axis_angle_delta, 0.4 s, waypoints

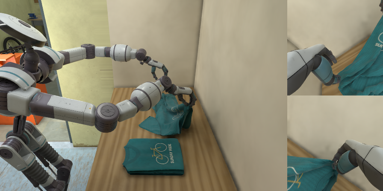R 990 137 233, 31 4 -95, 94 11 31, 0, tips 23 53 151, 29 73 154, 6 72 154. L 833 595 229, 22 -1 -98, -97 6 -22, 50, tips 21 -23 153, 30 -94 155, 6 -94 155. Base. Camera 709 -1120 994, -1 88 -48, 100 0 -1

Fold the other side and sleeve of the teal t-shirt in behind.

right position: 0.0 0.0 0.0; rotation: 0.34 -0.41 -0.85 0.5; thumb: 0.2 2.1 -1.0; index: 0.0 -1.8 -0.7; middle: 0.0 -0.8 -0.4
left position: -3.0 -8.1 -1.1; rotation: 0.03 0.73 -0.68 5.3; gripper: 5.8; thumb: 0.0 0.5 0.0; index: 0.0 -0.5 0.0; middle: 0.0 -0.4 0.0
base: 0.0 0.0 0.0
